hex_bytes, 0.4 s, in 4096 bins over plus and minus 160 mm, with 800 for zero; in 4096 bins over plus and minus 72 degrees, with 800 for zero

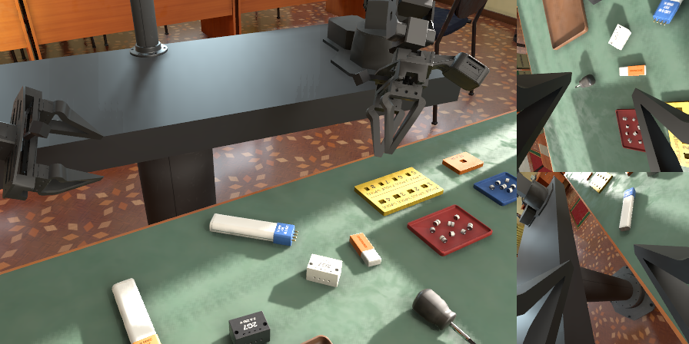R -232 354 561, 76 52 39, 15 44 -88, 66. L 175 342 563, -18 80 -57, 4 58 81, 66. Camera 514, 0 56 83, 100 1 0

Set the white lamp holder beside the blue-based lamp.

8008008008008008000008A98499AD7AC821C34000
